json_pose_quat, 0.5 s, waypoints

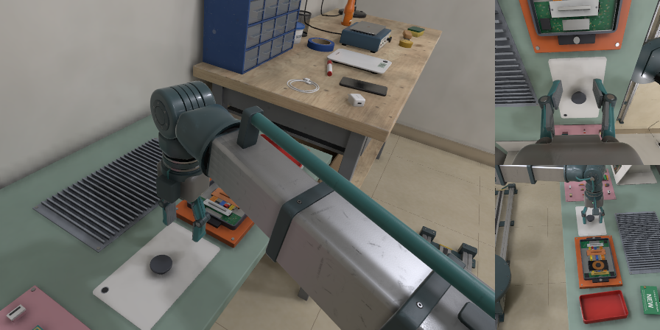R 682 -203 57, 0 0 -100, -100 -1 0, 54. Camera 403 129 509, 37 -72 -58, -85 -51 10
{"arm": {"position": [0.682, -0.203, 0.057], "rotation": [0.002, -0.709, 0.705, 0.000], "gripper": 0.054}}

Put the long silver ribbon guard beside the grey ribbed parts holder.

{"arm": {"position": [0.683, -0.308, 0.053], "rotation": [0.001, -0.709, 0.705, 0.000], "gripper": 0.051}}
